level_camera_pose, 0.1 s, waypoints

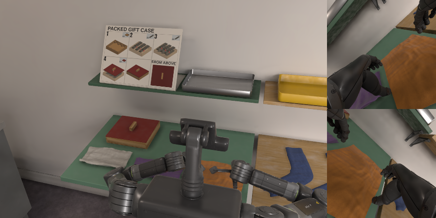R 266 953 1019, 7 97 22, 19 -23 96, 75, tips 15 1 125, 21 92 126, 4 92 126, -12 92 122, -27 90 109. L 75 953 1079, 7 97 22, -39 23 -89, 75, tips 15 -2 125, 21 -92 125, 4 -92 125, -13 -93 122, -28 -92 108. Base. Camera 1788, -2 50 86, 100 5 0
R567738505507597522519477596075t500500500i500500500m500500500r500500500l500500500 L519738520507597522461523411075t500500500i500500500m500500500r500500500l500500500 B500500500

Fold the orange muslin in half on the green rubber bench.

R567740506506598518520481596076l499503498 L520740521506598518460519410075l500499499
